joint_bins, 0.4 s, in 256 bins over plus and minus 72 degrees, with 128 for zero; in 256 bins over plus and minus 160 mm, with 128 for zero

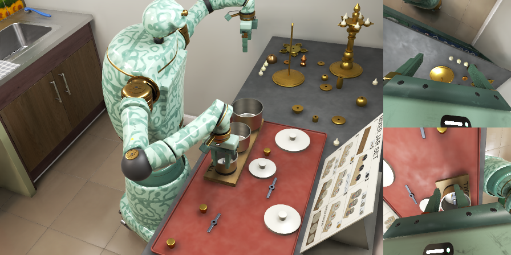R joints 95 75 -74 127 136 -122 14, 404 -326 116, -1 0 -100, -99 17 1, 34. L joints 108 83 -73 123 155 -137 95, 385 384 187, 0 0 -100, 0 100 0, 110. Torso joints 231. Base. Camera 628 -1250 1061, -25 73 -63, 96 25 -9

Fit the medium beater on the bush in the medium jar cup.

116 147 131 114 116 141 92 80 128 128 128 128 128 128 128 255 128 128 128 128
